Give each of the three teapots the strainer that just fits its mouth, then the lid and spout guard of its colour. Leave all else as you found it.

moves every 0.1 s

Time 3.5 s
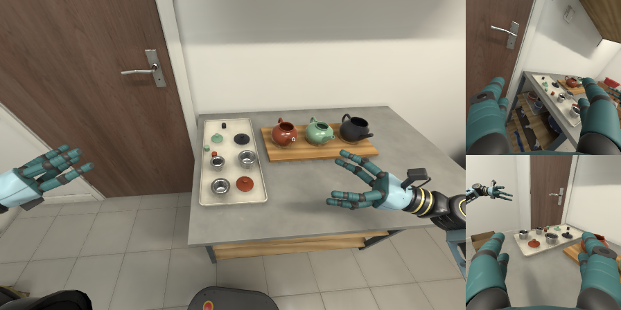C549 R572588312412508548547492588112t519434631i519566631m481566631r481434631e612597211 L412575317556507583578461451112t519566631i519434631m481434631r481566631e415604212

hold
L500500499 B500497500
B501490500
R501500499 B503480500
B505470500
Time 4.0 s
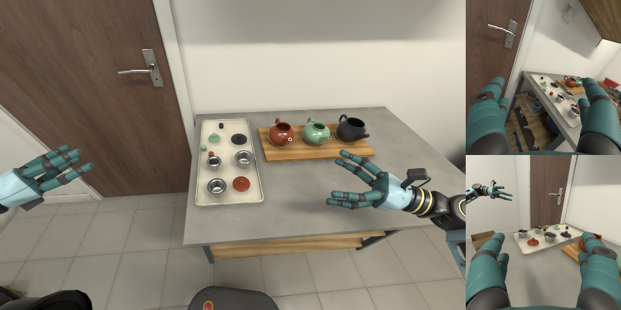C548 R573588312412508548547492588112t519434631i519566631m481566631r481434631e611597211 L413575317556507583578460451112t519566631i519434631m481434631r481566631e415604212

B506460500
B507452500
B508445500
B509439500
L501499500 B509435500
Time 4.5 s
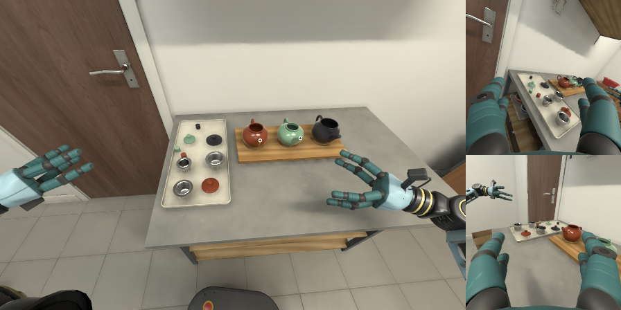C549 R573588312412508548547492588112t519434631i519566631m481566631r481434631e609597211 L412575317556507583578460451112t519566631i519434631m481434631r481566631e413604212

B510432500
B510430501
B510430501
B509432500
B509435500
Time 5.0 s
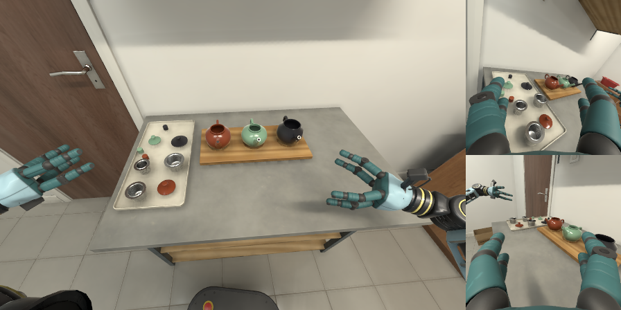C549 R572588312412508548547493588112t519434631i519566631m481566631r481434631e608597211 L412575317556507583578461451112t519566631i519434631m481434631r481566631e412604212

B509439500
B508445500
B507453500
B505461500
B504470500
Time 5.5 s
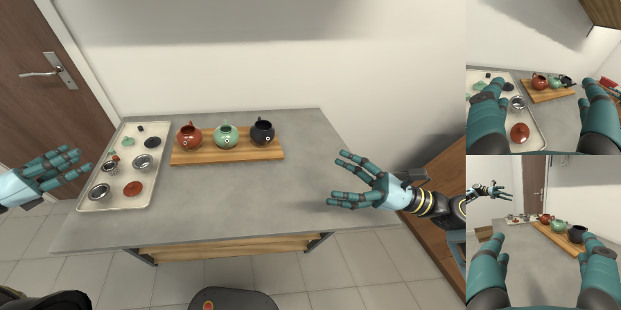C549 R572588312412508548547493588112t519434631i519566631m481566631r481434631e611597211 L412575317556507583578461451112t519566631i519434631m481434631r481566631e414604212

B503480500
B502490500
hold
hold
hold
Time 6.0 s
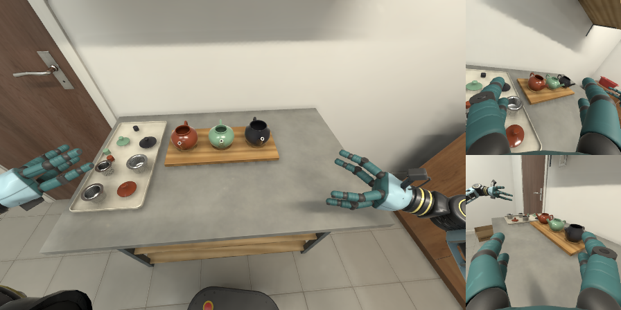C549 R572588312412508548547492588112t519434631i519566631m481566631r481434631e612597211 L412575317556507583578461451112t519566631i519434631m481434631r481566631e416604212

hold
hold
L503505510497498504500t500492500i500509500m500509500r500491500
L504511520493496508500t500488500i500512500m500512500r500488500
L507517529490494512500t500489500i500512500m500512500r500488500
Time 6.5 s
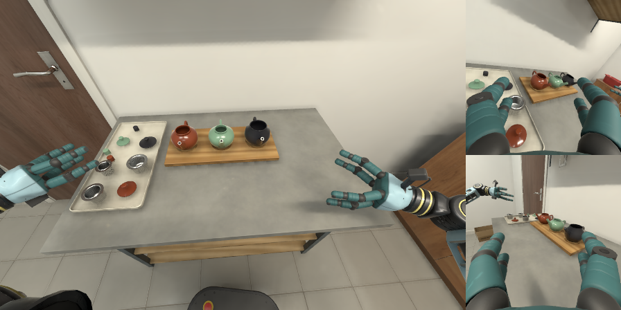C549 R572588312412508548547492588112t519434631i519566631m481566631r481434631e612597211 L413577321553513584581462454098t519557631i519443631m481443631r481557631e414603212

L508520533487493515500t500489500i500511500m500511500r500489500
L509523533486492517500t500489500i500511500m500511500r500489500
L509525530486491517500t500496500i500502500m500502500r500498500
L509528527486491518500t500494500i500510500m500510500r500490500
L508530524486491518500i500504500m500504500r500496500
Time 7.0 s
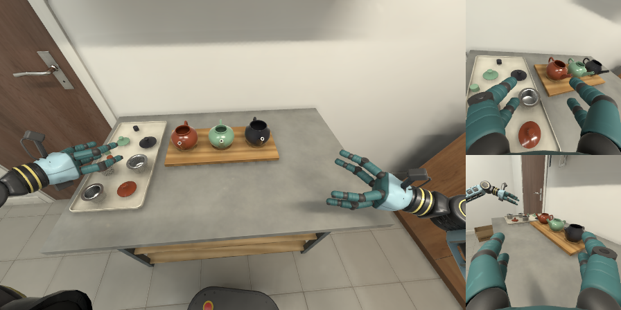C549 R572588312412508548547492588112t519434631i519566631m481566631r481434631e612597211 L416587333539539583592475469075t519545631i519455632m481455632r481545632e402596216

L508532522485491518500
L508534521485491517500t500495500i500507500m500507500r500493500
L508536520485491517500t500487499i500521498m500521498r500479498
L507537519486491517500t500496500i500506500m500506500r500494500
L505533517488492515500t500504500i500495500m500495500r500505500
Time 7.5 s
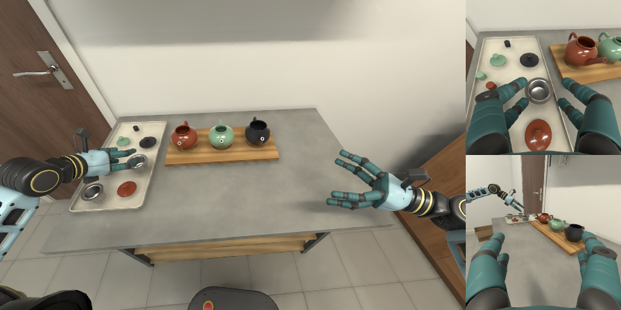C549 R572588312412508548547492588112t519434631i519566631m481566631r481434631e612597211 L419601341520560577598490483050t519535631i519468631m481468631r481532631e392588227

L504528514491494512500t500508500i500489500m500489500r500511500e485484530
L502518509494496508500e490488520
hold
hold
hold
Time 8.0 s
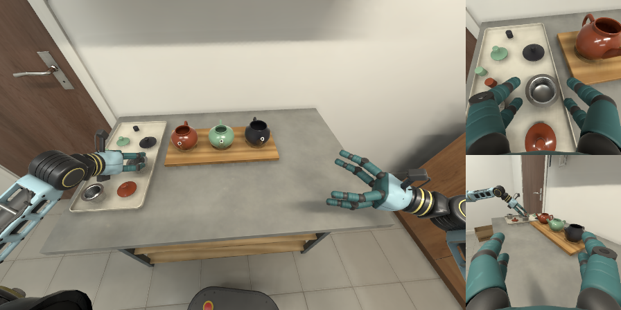C549 R572588312412508548547492588112t519434631i519566631m481566631r481434631e611597211 L420608345508568573599500489069t519542631i519458631m481458631r481542631e388584235

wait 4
L500499498
hold
hold
hold
L500509504
L500518509
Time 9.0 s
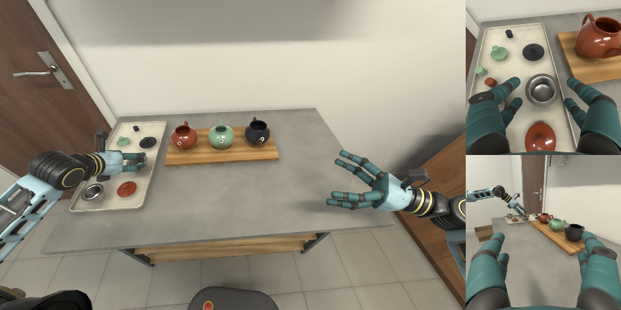C549 R572588312412508548547492588112t519434631i519566631m481566631r481434631e611597211 L420608345508568573599500489069t519543631i519458631m481458631r481542631e388584235

L501526515
L501526519t500494500i500506500m500506500r500494500
L502521517t500498500i500503500m500503500r500497500
L501514513t500494500i500510500m500510500r500490500
L501507507t500495500i500505500m500505500r500495500
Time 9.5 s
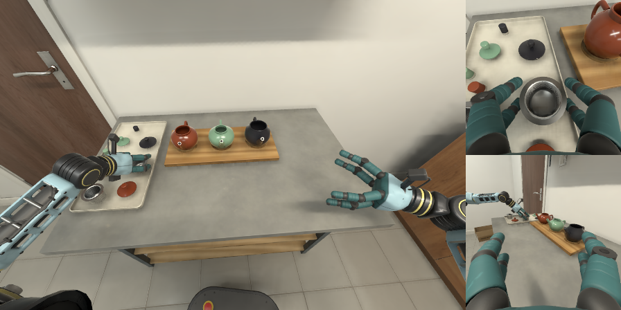C549 R572588312412508548547493588112t519434631i519566631m481566631r481434631e612597211 L420618351508568572599500489061t519539631i519462631m481462631r481538631e389586240

Lt500495500i500505500m500505500r500495500
Lt500499500i500501500m500502500r500498500
Lt500495499i500509499m500509499r500491499
Lt500491498i500516497m500517497r500483497
Lt500488498i500519496m500521496r500479496
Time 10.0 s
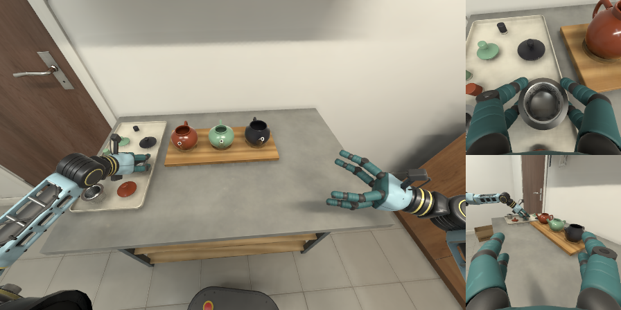C549 R572588312412508548547492588112t519434631i519566631m481566631r481434631e611597211 L420619352508568573599500489042t519531630i519473630m481467631r481533631e389586241

L501497500t500502501i500495501m500501500r500499500
L503486500m500501500r500499500e496494504
L508473501500501500500i500488502e493489509
L518459503500503500500i500495501r500497500e492485517
L531452506500506500500i500498500m500503500e493484526
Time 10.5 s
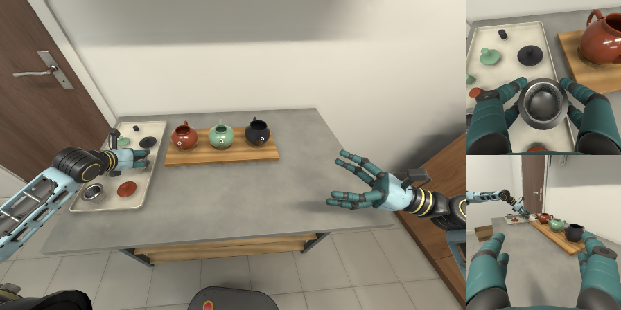C549 R572588312412508548547492588112t519434631i519566631m481566631r481434631e612597211 L422612353509568572599500488048t519532631i519468631m481466631r481534631e388584243

L543451508500508500500r500496500e497486535
L551454510500509500500m500504500
L556459511500509500500
L560464512501509500500m500505499r500495499
L564469513501510499500m500505499
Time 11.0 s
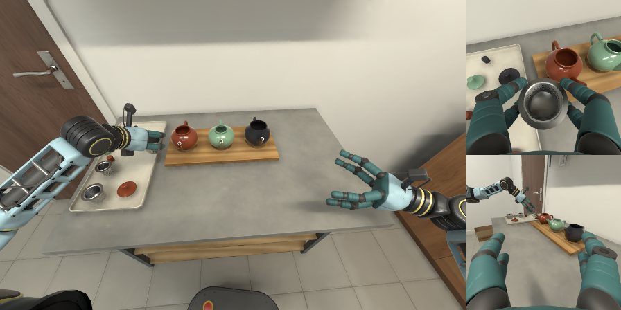C549 R572588312412508548547492588112t519434631i519566631m481566631r481434631e611597211 L442595357516569571597500477049t519532631i519468631m481466631r481534631e390582259

L567473513501510499500
L568476513500511499500m500506499r500495499
L569479513500511500500
L569483513500511500500r500494499
L570486514501511500500m500507499
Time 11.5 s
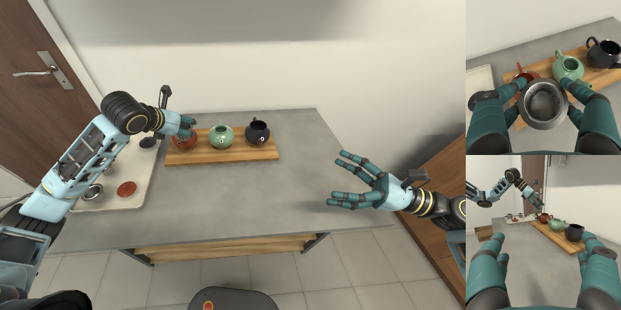C549 R572588312412508548547492588112t519434631i519566631m481566631r481434631e611597210 L468586362526569568593500464049t519532631i519468631m481466631r481534631e406587280

L570490514501510499500
L570492514501510499500r500493499e547496534
L570496514501510499500
L569499515501510500500m500508499
L569503515500510500500r500492499
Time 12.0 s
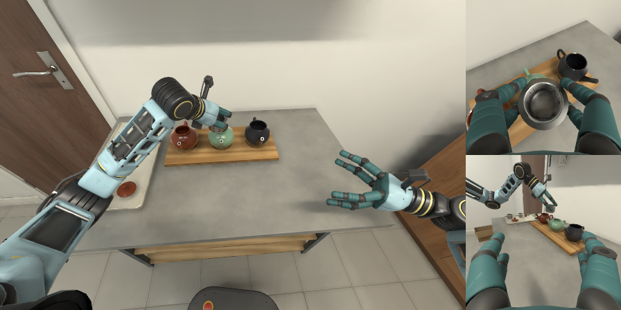C549 R572588312412508548547492588112t519434631i519566631m481566631r481434631e611597210 L496584368535568564588500452049t519532631i519468631m481467631r481534631e425585293

L568506515500509499500
L564509515500508499500
L558512515501507499500
L546513514501506499500m500509499r500491499
L533512512
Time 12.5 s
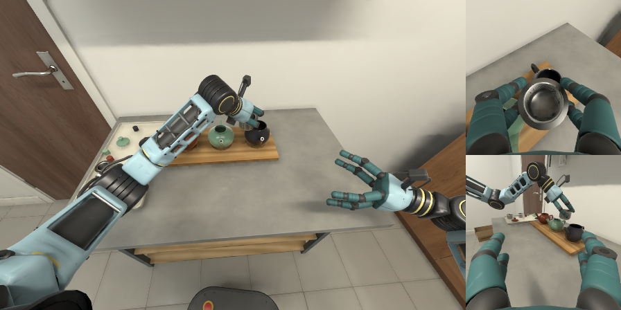C549 R572588312412508548547493588112t519434631i519566631m481566631r481434631e611597210 L521587375541569560582500443049t519532631i519468631m481467631r481533631e444582299

L519509509
Le506497502
Lm500510499r500490499
hold
hold
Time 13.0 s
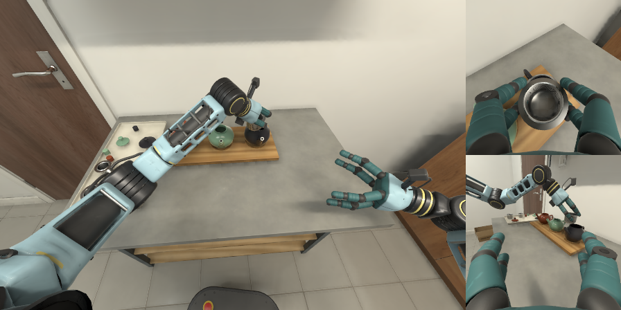C549 R572588311412508548547493588112t519434631i519566631m481566631r481434631e611597210 L527589377543568559581500441049t519532631i519468631m481467631r481533631e447581300

hold
Lm500511499
Lr500489499
L498499499
Lm500511498
L498499499500501500500
Lr500488498
hold
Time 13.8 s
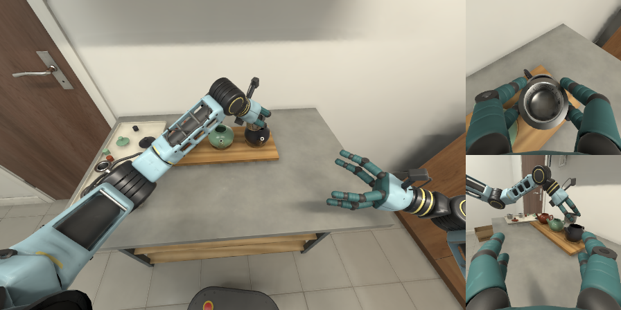C549 R572588311412508548547492588112t519434631i519566631m481566631r481434631e611597210 L526589377543568559580500441049t519532631i519468631m481467631r481533632e447581300

hold
L503500506m500512498
L508502513
L512504519r500487498
L514506520m500512497r500487497
L511510515
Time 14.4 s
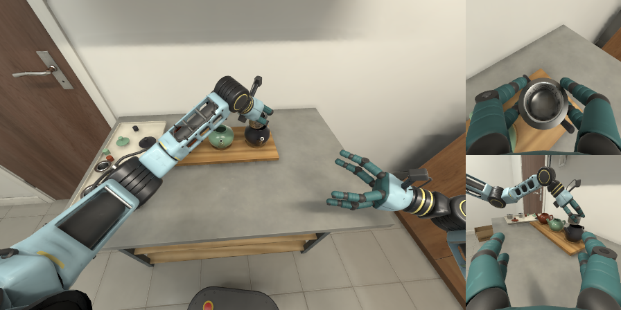C549 R572588312412508548547493588112t519434631i519566631m481566631r481434631e611597210 L530591382543568558580500440049t519532631i519468631m481467631r481533631e452578301

L506514509
L502516504m500513497r500487497
L500516501t500506500i500494500m500507499r500493499
L499512500t500516500i500484500m500495500r500506500
L499507499m500492501r500509501
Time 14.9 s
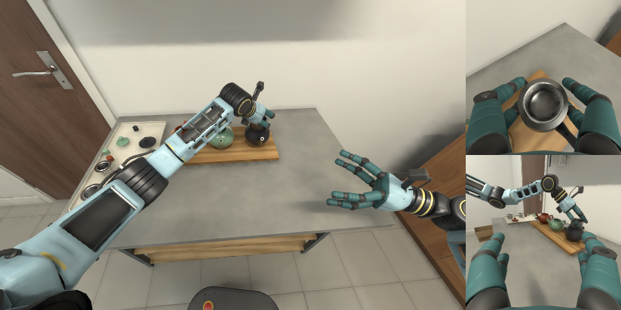C549 R572588311412508548547493588112t519434631i519566631m481566631r481434631e611597210 L532597385544568559580500440060t519539631i519462631m481466631r481534631e455579301

L499504499m500490501r500511501
L499504499m500489500r500510500
Lr500508500
Lm500495499r500505499
hold
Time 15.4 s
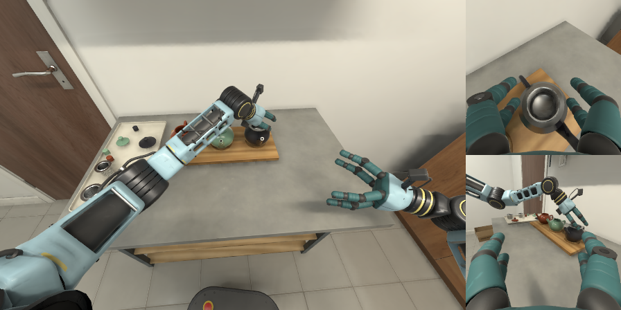C549 R572588311412508548547493588112t519434631i519566631m481566631r481434631e611597210 L532598385544568559580500440080t519548631i519452631m481453631r481547632e454579300

Lm500498500
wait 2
L490490496500499500500
L479482492500498500500
L462477486500495500500
L447479481500493500500t500494500i500505500m500506500r500494500e456510494
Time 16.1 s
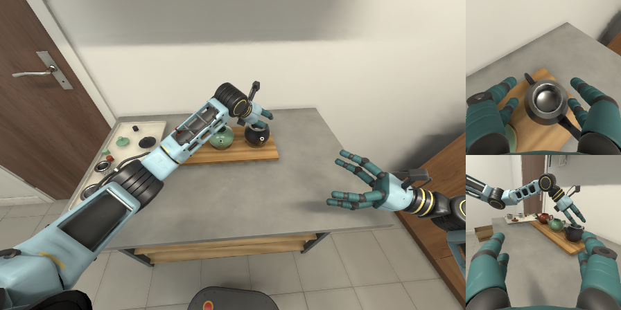C549 R572588311412508548547493588112t519434631i519566631m481566631r481434631e611597210 L528595384543568559581500442080t519548631i519452631m481451631r481548631e450581300

L437484477500491500500t500488500i500512500m500512500r500488500e448513490
L431489475500490500500t500488500m500512500r500487500e445514485
L430494474500490500500t500499500i500501500m500501500r500499500e446514481
L429496474500489500500t500496500i500507500m500507500r500492500e447512477
L429499474500489500500t500496500i500505500m500505500r500496500e448509474
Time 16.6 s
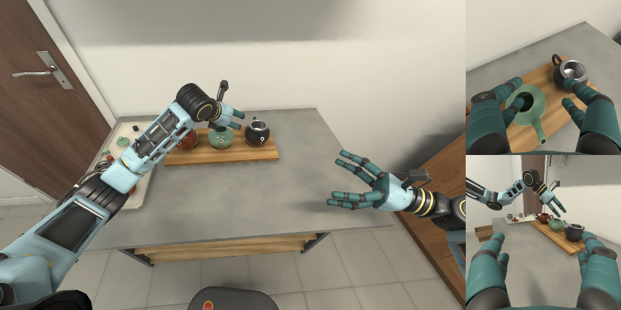C549 R572588311412508548547493588112t519434631i519566631m481566631r481434631e611597210 L501590374535567565588500453061t519538631i519461631m481461631r481538631e429586294

L429500474499488501500i500505500m500505500e449506471
L429502474499488501500t500497499i500505499m500505499r500495499e450503468
L429503475499488501500t500492499i500512498m500512498r500487498e451500465
L429504475500488500500t500501500i500501500m500501500r500500501e451497461
L429505475500487500500t500502501r500503501e451493458
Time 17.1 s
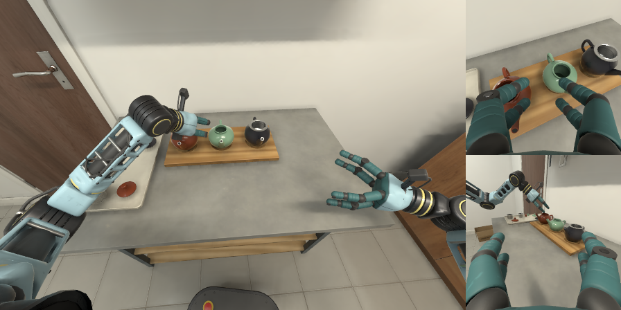C549 R572588312412508548547492588112t519434631i519566631m481566631r481434631e611597210 L473591365524568570595500468042t519530631i519472630m481472630r481527630e409588281

L429506474500487500500i500495501m500495501r500506501
L429507474499487501500t500501500i500497500
L430508474499487501500
L430509475499487501500
L431510475500488501500
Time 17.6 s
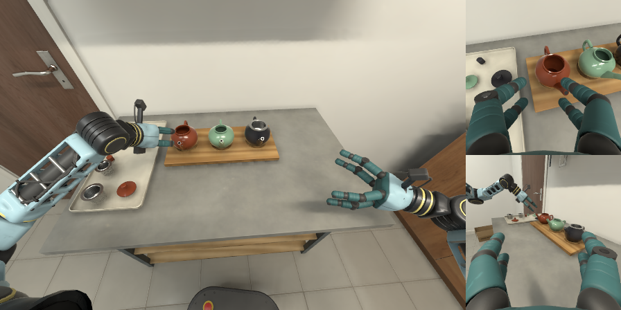C549 R572588312412508548547492588112t519434631i519566631m481566631r481434631e612597211 L445594355511568573599499485050t519533631i519467631m481467631r481533631e390581262

L432510475500489501500e473471443
L433511476500489501500e488494444
L433512476500489501500e502516446
L430514476500488501500e511526447
L428516476500488501500e515526451
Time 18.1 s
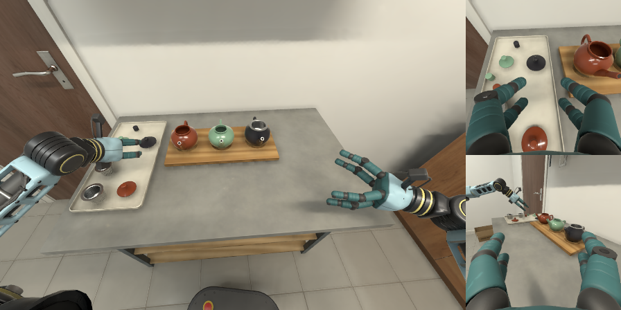C549 R572588312412508548547492588112t519434631i519566631m481566631r481434631e612597211 L419598347501568574600499499050t519533631i519467631m481467631r481533631e385579240

L431518477499489501500e516522457
L437520479499490501500e514516465
L449520485499492501500e511511475
L462519490500493501500e508507483
L476513495
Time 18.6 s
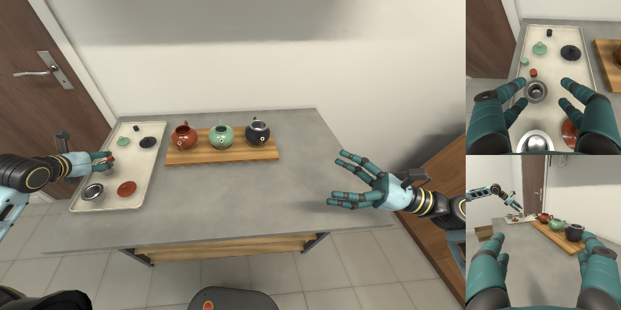C549 R573588312412508548547492588112t519434631i519566631m481566631r481434631e612597211 L396606340492568573599499511050t519533631i519467631m481467631r481533631e390586227

hold
hold
hold
hold
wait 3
L502500499
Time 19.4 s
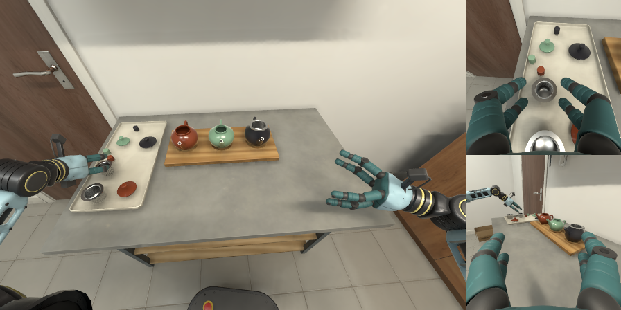C549 R572588312412508548547492588112t519434631i519566631m481566631r481434631e612597211 L393607340490568573599500513050t519533631i519467631m481467631r481533631e391586225

hold
hold
hold
hold
L499509504
L499518510
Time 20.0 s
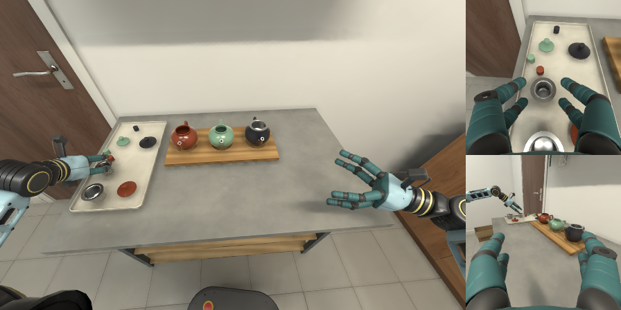C549 R572588312412508548547492588112t519434631i519566631m481566631r481434631e612597211 L393609340490568573599500513050t519533631i519467631m481467631r481533631e391586226

L498526516
L497527519t500494500i500506500m500505500r500495500
L497521517t500490500i500510500
L498514513t500495500i500505500m500505500r500495500
Lt500495500i500505500m500505500r500495500
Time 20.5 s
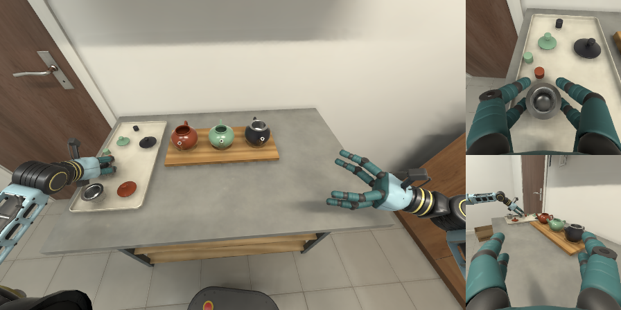C549 R572588312412508548547492588112t519434631i519566631m481566631r481434631e612597211 L392618347490568573599500513037t519526631i519473631m481471631r481528631e391587231

L500502503500501500500i500504500m500505500r500495500
Li500503499m500503499r500497499
Lt500494499i500509498m500509498r500491498
Lt500491497i500514496m500515496r500485496
Lm500514496r500486496
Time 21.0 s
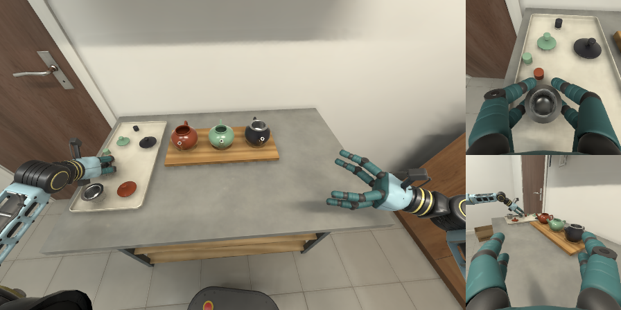C549 R572588312412508548547492588112t519434631i519566631m481566631r481434631e612597211 L392618348491568573599500513021t519519630i519482629m481475631r481525631e390587232

L501497499t500504501i500495502m500502500r500498500
L504487500e496494503
L509473501500501500500
L523462503500503500500m500504500r500496500
L538457506500506500500
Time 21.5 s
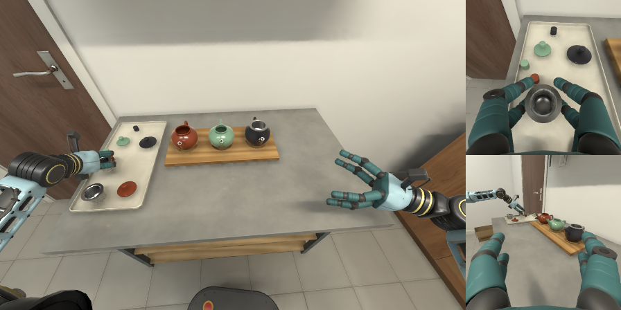C549 R572588312412508548547492588112t519434631i519566631m481566631r481434631e612597211 L396610348492568573599500511029t519523631i519478631m481475632r481525632e389585233

L552459508500508500500m500505500e489482525
L561464510500509500500m500505499r500495499e487477531
L566470511500510500500
L568475511500510499500m500506499r500494499
L569478511500511499500
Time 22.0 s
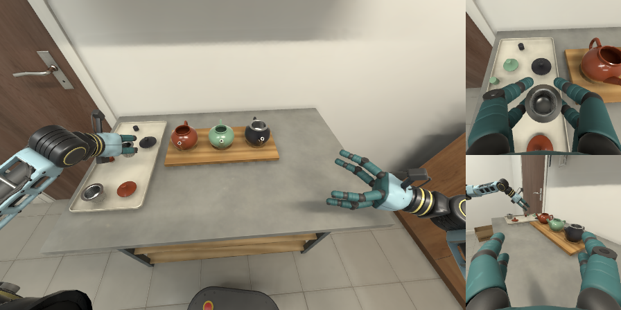C549 R572588312412508548547492588112t519434631i519566631m481566631r481434631e612597211 L421597353501568573600500499029t519523631i519478631m481475632r481525632e384576246

L568481511500511499500m500506498r500493498
L568483511500511499500m500507498
L569484512500512500500r500493498
L572485514500512500500r500493498
L573484515501513500500r500492498
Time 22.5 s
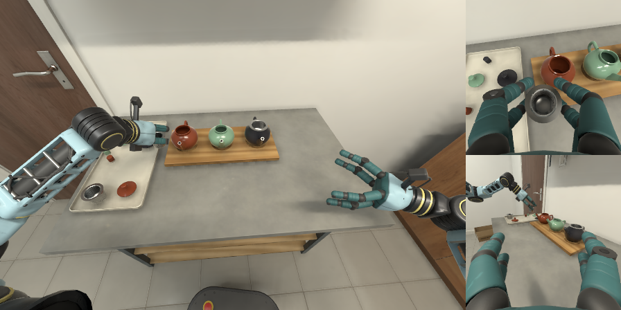C549 R572588312412508548547492588112t519434631i519566631m481566631r481434631e612597211 L448591358511569572599500485029t519523631i519478631m481475632r481525631e391579264

L574485515501512500500m500508498
L573487515501512499500
L572489517501511499500r500491498
L570491519500511499500m500509498
L565495522500510500500
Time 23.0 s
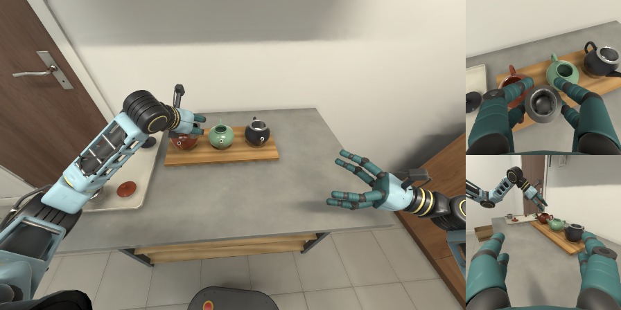C549 R572588312412508548547492588112t519434631i519566631m481566631r481434631e611597210 L476587365522569569595500470029t519523631i519478631m481475632r481525631e409586283

L558499524500509500500m500509497e544497531
L545504524501507500500m500510497r500490497e534496523
L531507522
L517506515501503499500
Lm500510497
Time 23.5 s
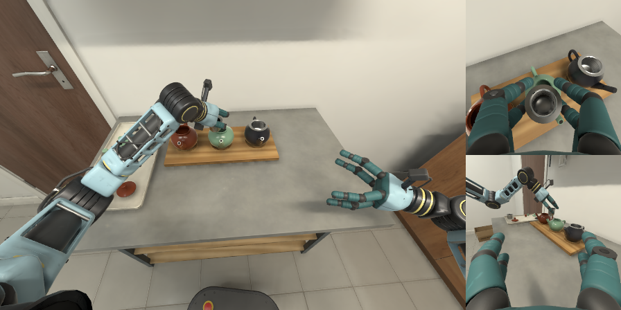C549 R572588312412508548547493588112t519434631i519566631m481566631r481434631e611597210 L491588373527569567593500463029t519523631i519478631m481476631r481525631e423585293

Lr500489497
Lm500511497
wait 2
Lr500488497
Lm500512497
L498500499
Lr500487497
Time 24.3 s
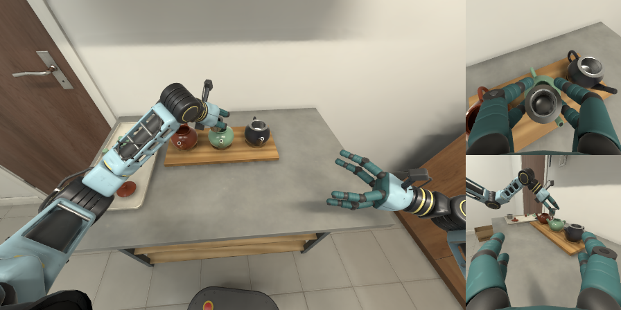C549 R572588312412508548547492588112t519434631i519566631m481566631r481434631e611597210 L492589374528568567593500462029t519523631i519478631m481476631r481524631e423585293

L498499499
L498499500m500513497
hold
Lr500487496
L499499499
L500499500m500514497r500486496
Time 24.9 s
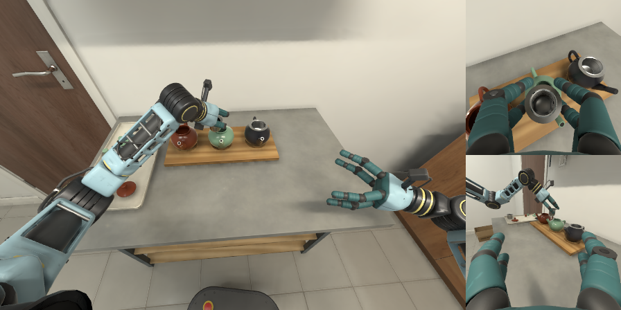C549 R572588312412508548547492588112t519434631i519566631m481566631r481434631e611597210 L491589374528568567593500462029t519523631i519478631m481476631r481524631e423585293

L503501507m500514496
L506503516
L508508523r500486496
L509514524m500515496
L507517518
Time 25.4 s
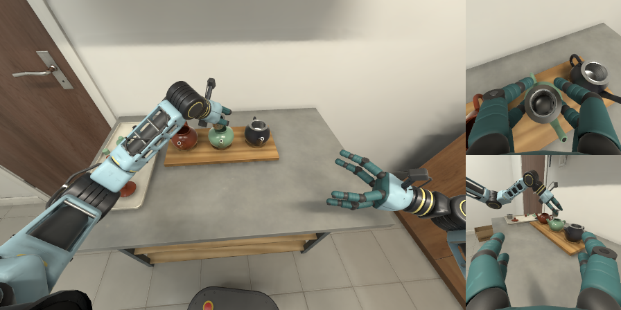C549 R572588312412508548547493588112t519434631i519566631m481566631r481434631e611597210 L494591380528569567593500462029t519523631i519478631m481476631r481524631e427584295

L505519510r500485496
L501519504
L500518501t500506500i500494500m500510497r500491497
L499513500t500517500i500483500m500497498r500503499
L500509499m500494499r500506499
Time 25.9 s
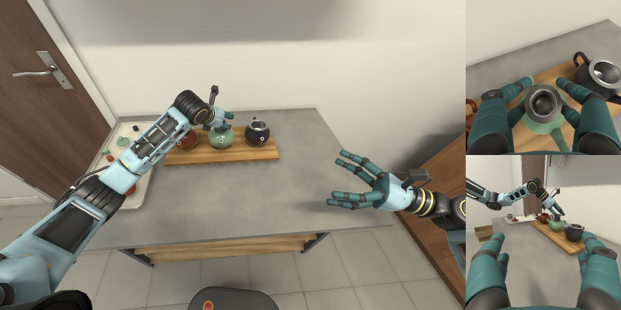C549 R572588311412508548547492588112t519434631i519566631m481566631r481434631e611597210 L495598383528568567593500462041t519529631i519472631m481475631r481525631e429586294

L499505499m500492499r500508499
L499504499m500490500r500510500
L499503499m500491501r500510501
Lm500493501
hold
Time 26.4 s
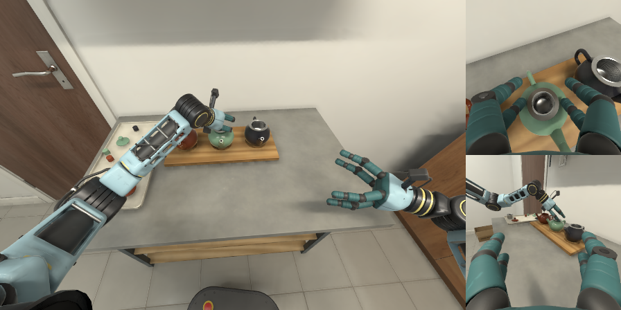C549 R572588312412508548547492588112t519434631i519566631m481566631r481434631e611597210 L495600383528568567593500462063t519540631i519461631m481463631r481537631e429587294

Lm500497500r500502500
hold
Lm500499500
L498498498
L492491493
L483484487
L468482477501499501500e469498488
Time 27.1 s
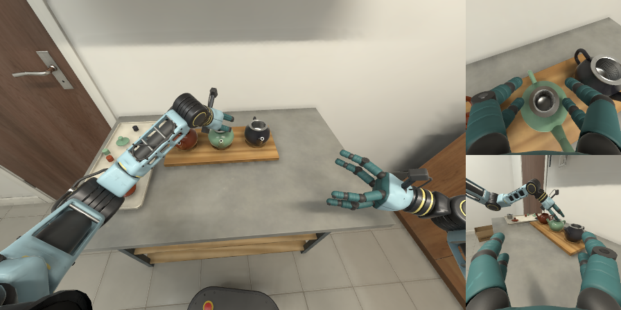C549 R572588311412508548547493588112t519434631i519566631m481566631r481434631e611597210 L493598381528568568593500462063t519540631i519461631m481461631r481539631e427587293

L455485467500498501500t500499500i500501500m500501500r500499500e456499479
L445491461500496500500t500496500i500506500m500507500r500493500e448500470
L441496457500496500500t500499500i500501500m500501500r500499500e445499462
L440500456500495500500e444495456
L440503456499495500500t500501500m500498500
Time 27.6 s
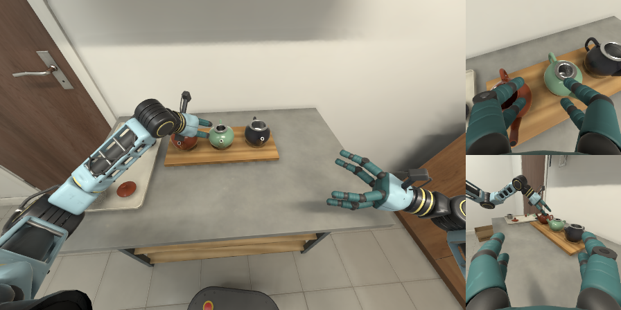C549 R572588312412508548547492588112t519434631i519566631m481566631r481434631e611597210 L474595368525567570594500466059t519538631i519463631m481463631r481537631e408587281

L440504456499495500500
L440505457499495501500
L442505458499495501500
L444505460499495501500
L454504465e460427450
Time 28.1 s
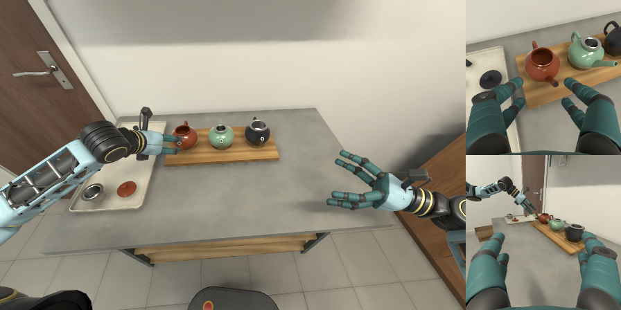C549 R572588312412508548547492588112t519434631i519566631m481566631r481434631e611597211 L452597353520568571596500473060t519538631i519462631m481462631r481538631e386575259

L468503473
L479502479500500501500
L483502483500499500500
L479503483
L475503482500497500500
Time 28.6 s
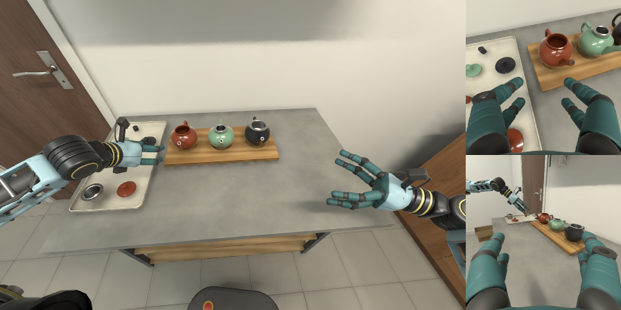C549 R572588312412508548547493588112t519434631i519566631m481566631r481434631e611597211 L439598343518568571597500475060t519538631i519462631m481462631r481538631e381569244

L465504475500497501500
L455506468500496501500
L446508461500495501500
L441510457500494501500
L439510456500494501500
